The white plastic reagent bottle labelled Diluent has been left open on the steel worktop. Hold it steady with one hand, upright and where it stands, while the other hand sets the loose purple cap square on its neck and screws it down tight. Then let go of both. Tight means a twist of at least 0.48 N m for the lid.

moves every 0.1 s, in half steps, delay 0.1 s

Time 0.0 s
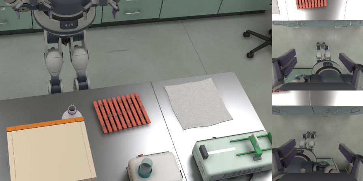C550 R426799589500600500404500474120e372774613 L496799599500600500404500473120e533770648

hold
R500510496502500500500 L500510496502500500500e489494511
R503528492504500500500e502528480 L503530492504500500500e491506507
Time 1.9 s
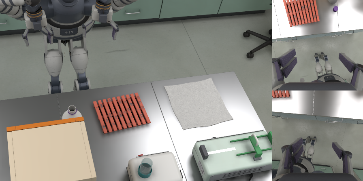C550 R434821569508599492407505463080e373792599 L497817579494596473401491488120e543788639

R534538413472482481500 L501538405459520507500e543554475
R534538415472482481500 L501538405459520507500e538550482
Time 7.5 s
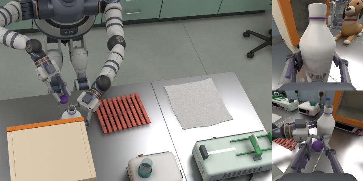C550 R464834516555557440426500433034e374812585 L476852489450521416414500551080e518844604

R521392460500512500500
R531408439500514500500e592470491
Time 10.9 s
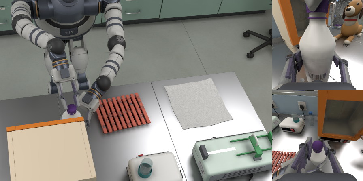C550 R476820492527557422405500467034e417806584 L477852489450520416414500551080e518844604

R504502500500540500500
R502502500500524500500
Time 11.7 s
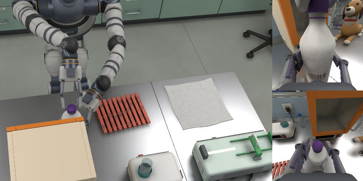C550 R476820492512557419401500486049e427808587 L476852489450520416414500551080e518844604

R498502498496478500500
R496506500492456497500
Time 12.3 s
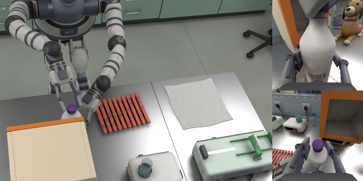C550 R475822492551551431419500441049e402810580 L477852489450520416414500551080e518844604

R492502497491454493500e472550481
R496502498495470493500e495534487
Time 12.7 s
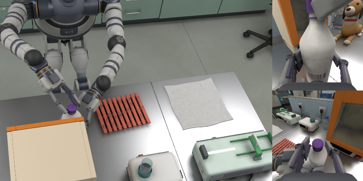C550 R474823491569546444437500422049e399818577 L477852489450521416414500551080e518844604

R498504498498476496460
R500504500498484498460
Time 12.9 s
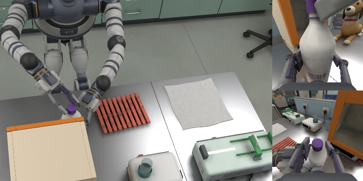C550 R474823491574545450444500417049e402819577 L477852489450521416414500551080e518844604

R500502500498494498460
hold
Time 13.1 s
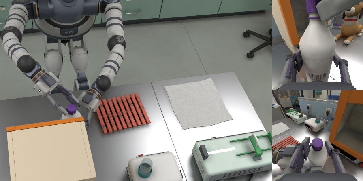C550 R474823491576544452446500416049e402820577 L477852489450521416414500551080e518844604

hold
hold
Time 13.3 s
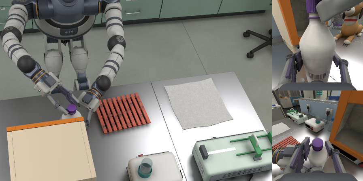C550 R474823491576544452446500416049e402820577 L477852489450521416414500551080e518844604

hold
hold
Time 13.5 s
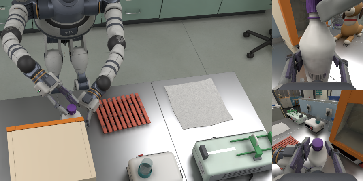C550 R474823491576544452446500416035e402820577 L477852489450521416414500551080e518844604

R500500500500500500465
R500500500
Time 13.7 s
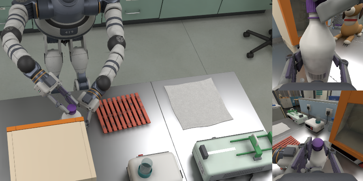C550 R474823491576544452446500416035e402820577 L477852489450521416414500551080e518844604

R500500500500502502500
R500498500500516502500
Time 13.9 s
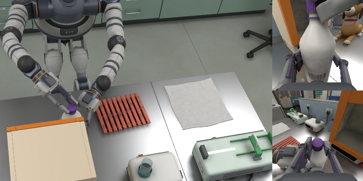C550 R474823491576544451446500416035e402820577 L477852489450521416414500551080e518844604

R502500502500530500500
R502500504500546500500
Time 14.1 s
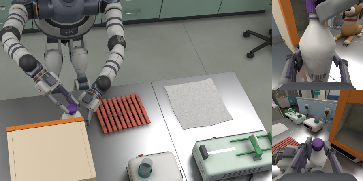C550 R474823491571544445438500421035e398818577 L477852489450520416414499551080e518844604

R503502506500554500500e484446518
R505502507500560500500
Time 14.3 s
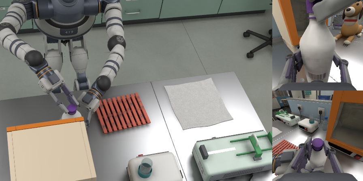C550 R474823492560544433425500434035e396813579 L477852489450520416414500551080e518844604

R505502507500562500500
R505502505502564500500
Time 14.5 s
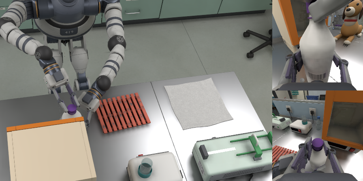C550 R475823492545544422413500450035e399807582 L477852489450520416414500551080e519844604

R506502503502564500500e588474520
R506502501502564500500
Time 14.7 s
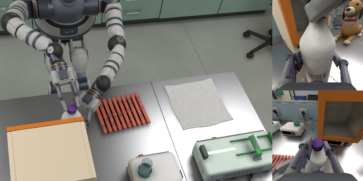C550 R476823493527544414405500470035e407804584 L477852489450520416414500551080e519844604

R506502501500562500513
R506502501500552500500
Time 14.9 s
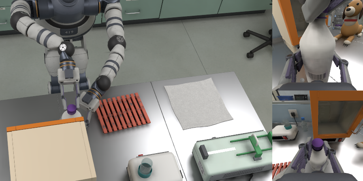C550 R476823493514544411401500485035e412804585 L476852489450520416414500551080e518844604

R506502501500540500500
R502502500500522500500
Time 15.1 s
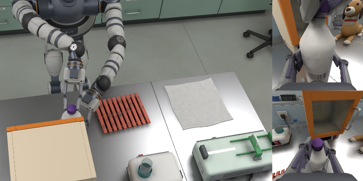C550 R477823493496544410400500505036e428807588 L477852489450520416414500551080e518844604

hold
hold
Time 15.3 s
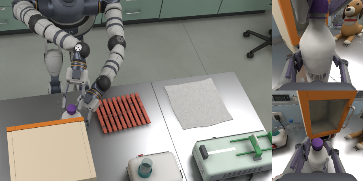C550 R477823493492544410400500509048e431809588 L477852489450520416414500551080e518844604

R502500500
hold
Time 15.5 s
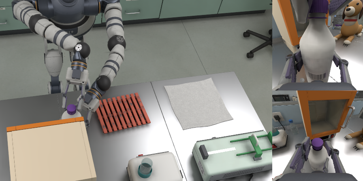C550 R477823493492544410400500508048e431809588 L476852489450520416414500551080e518844604

hold
hold
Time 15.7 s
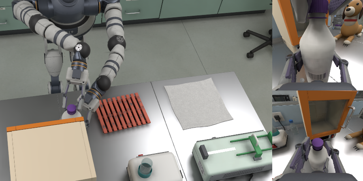C550 R477823493492544410400500508048e431809589 L477852489450520416414500551080e518844604

R496500498500474500500
R492500497500448500500e374462473
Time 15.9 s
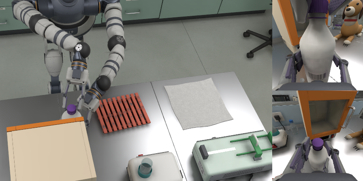C550 R477824493496544410400500504048e428808588 L477852489450520416414500551080e518844604

R486500498502422498500e337474465
R490502501502412498500e347506468
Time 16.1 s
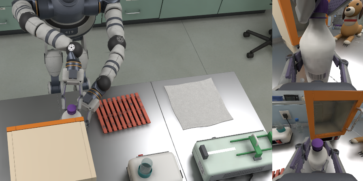C550 R476824492517544412402500481048e413804585 L476852489450521416414500551080e518844604

R494498501500428498500e390526475
R496496500498450498500
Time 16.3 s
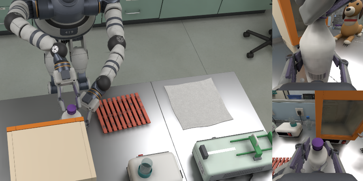C550 R475824492539544419410500456048e401806582 L477852489450520416414500551080e518844604

R498498500500466500500
R496498498500472500500
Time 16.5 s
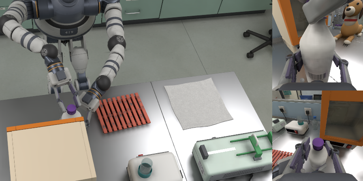C550 R475824492548544424416500446048e398809581 L477852489450520416414500551080e518844604

R496500498500476500500
R498500498500476498500
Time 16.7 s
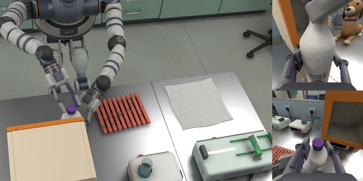C550 R474823492554544429420500439048e396811580 L476852489450521416414500551080e518844604

R498500498500476498500
R496500496500474500500
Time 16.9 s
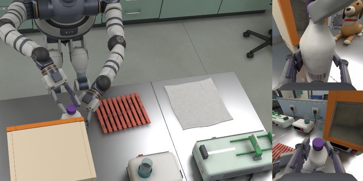C550 R474823492560544433425500433048e395813579 L477852489450521416414500551080e518844604

R496500496500462500500
R497500494500452500460
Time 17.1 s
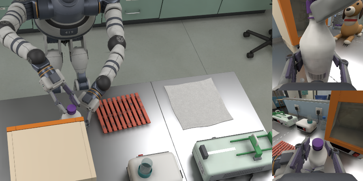C550 R474823492567545440433500426048e396816578 L476852489450521416414500551080e518844604

R498502496498462500460
R502502500498482500460
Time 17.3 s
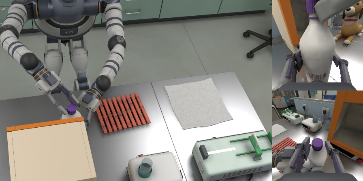C550 R473823491575544451445501417048e402819577 L477852489450521416414500551080e518844604

hold
R500500500
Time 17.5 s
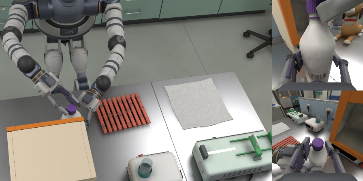C550 R474823491576544452446500416040e402820577 L477852489450520416414500551080e518844604

R498500500500500500460
hold
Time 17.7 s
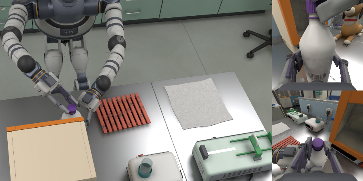C550 R474823491576544452446500416034e402820577 L476852489450521416414500551080e518844604

R500500500
R500500498500502500500
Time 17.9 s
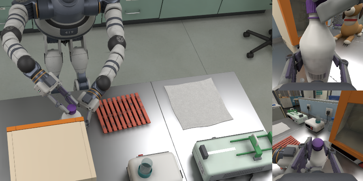C550 R474823491576544452446500416034e402820577 L476852489450521416414500551080e519844604

R500500500500516500500
R502500502500530500500
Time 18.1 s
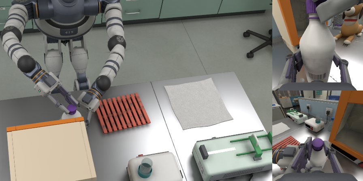C550 R474823491574544450444500417034e401819577 L477852489450521416414500551080e518844604

R504500504500546500500
R505502505500556500500e487440523
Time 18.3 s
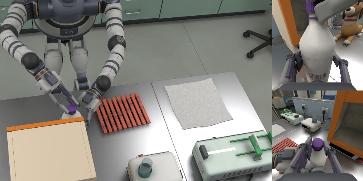C550 R474823492566544439432500427034e396815578 L477852489450520416414500551080e519844604

R505502507500560500500
R505504505500560500500
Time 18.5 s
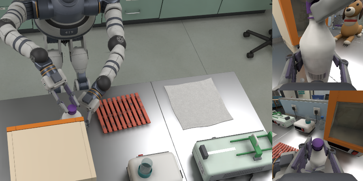C550 R475823492552544427418500442034e397809581 L477852489450520416414500551080e519844604

R505504505500560500500e568458522
R506502503500564500500
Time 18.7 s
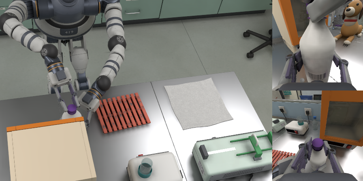C550 R475823493536544418408500460034e403804584 L477852489450520416414500551080e519844604

R506502501500564500500
R506502499500562500514
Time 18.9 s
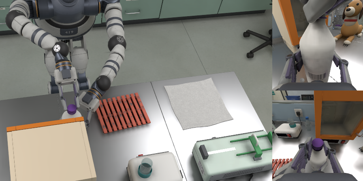C550 R476823493518544412402500480034e413803585 L477852489450520416414500551080e519844604

R506502499500552500500
R504502500500540500500
